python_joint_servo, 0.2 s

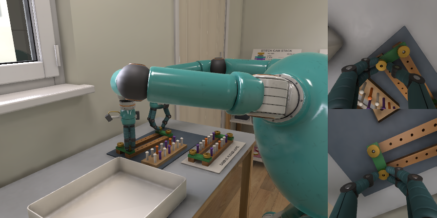R joints 117 34 -80 68 94 -86 -4, 593 -13 55, 0 0 -100, 44 90 0, 15, tips 0 -16 144, 12 15 146, -12 17 147. L joints 116 67 -89 91 -82 79 4, 570 223 53, 0 1 -100, 71 -71 -1, 15, tips 0 17 144, 12 -16 146, -12 -15 146. Torso joints 357. Base. Camera -55 900 445, 54 -80 -27, -83 -56 -2
right.servo_j([2.051, 0.598, -1.393, 1.193, 1.634, -1.509, -0.072])
right.gripper.move(0.015)
right.move_thumb(0.000, -0.016, 0.144)
right.move_index(0.012, 0.015, 0.146)
right.move_middle(-0.012, 0.017, 0.147)
left.servo_j([2.026, 1.167, -1.547, 1.592, -1.425, 1.380, 0.068])
left.gripper.move(0.015)
left.move_thumb(0.000, 0.017, 0.144)
left.move_index(0.012, -0.016, 0.146)
left.move_middle(-0.012, -0.015, 0.146)
torso.move(0.357)
base.move(0.000, 0.000, 0.000)

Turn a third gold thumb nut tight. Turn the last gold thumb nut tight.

right.servo_j([2.051, 0.596, -1.394, 1.194, 1.631, -1.514, 0.394])
right.gripper.move(0.000)
right.move_thumb(0.000, 0.001, 0.136)
right.move_index(0.012, 0.001, 0.140)
right.move_middle(-0.012, 0.000, 0.140)
left.servo_j([2.003, 1.165, -1.514, 1.588, -1.435, 1.397, -0.388])
left.gripper.move(0.001)
left.move_thumb(0.000, -0.004, 0.135)
left.move_index(0.012, 0.000, 0.139)
left.move_middle(-0.012, 0.002, 0.139)
